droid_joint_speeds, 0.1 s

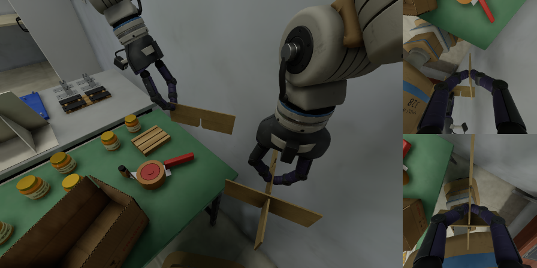R joints 139 6 -103 114 -66 42 -55, 278 -98 336, -2 -8 -100, -26 -96 8, 0, tips 0 -7 145, 0 6 146. L joints 128 23 -110 80 -70 52 -32, 417 136 384, -11 -40 -91, 99 -15 -5, 0, tips 0 6 145, 0 -7 146. Torso joints 516. Base. Camera 100 14 626, 68 11 -72, 16 -99 0

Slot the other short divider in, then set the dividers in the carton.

[0.00, 0.00, 0.00, -0.01, 0.00, 0.00, -0.01, 1.00, 0.000, 0.000, 0.000, 0.000, 0.000, 0.000, 0.09, -0.29, 0.38, 0.09, 0.00, 0.06, 0.23, 1.00, 0.000, 0.000, 0.000, 0.000, 0.000, 0.000, 0.000, 0.000, 0.000, 0.00]
